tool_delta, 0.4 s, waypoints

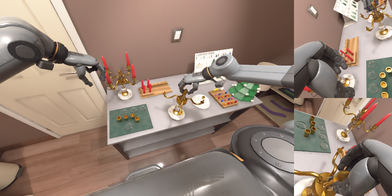R 233 424 407, -2 100 1, -91 -2 41, 23, tips 17 27 123, 25 66 124, 6 67 124, -14 43 56. L -223 279 337, 0 100 2, -71 2 -70, 39, tips 17 -19 124, 26 -75 125, 6 -75 125, -13 -40 67. Base. Head -16 50. Camera 690, 0 77 64, 100 0 0

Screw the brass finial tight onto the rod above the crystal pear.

R499498500499501404502t500500500i500501500m500500500r500497507 L500499500500501500501t500500500i500500500m500500500r500500500 B500500500 E500500
